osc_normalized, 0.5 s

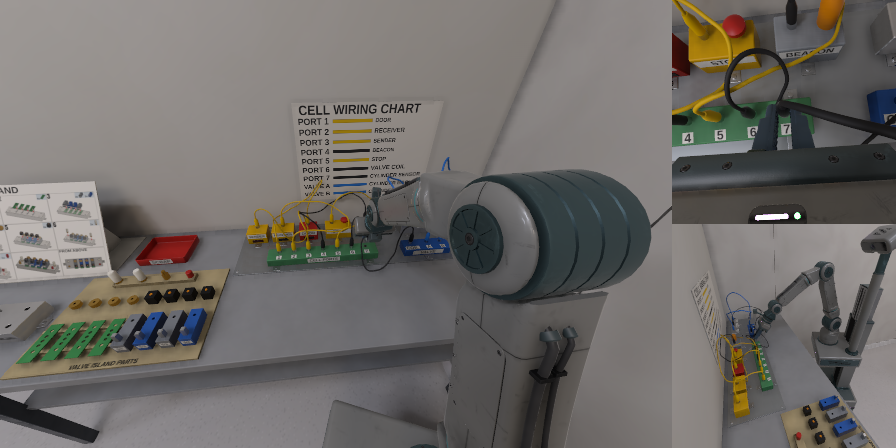R 588 211 100, 55 19 -81, 33 -94 0, 13. Base. Head 14 37. Camera 8 172 580, 77 20 -61, 25 -97 0

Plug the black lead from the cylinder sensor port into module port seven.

[0.029, 0.012, -0.080, 0.000, -0.006, 0.004, 1.00, 0.000, 0.000, 0.000, 0.000, 0.000]
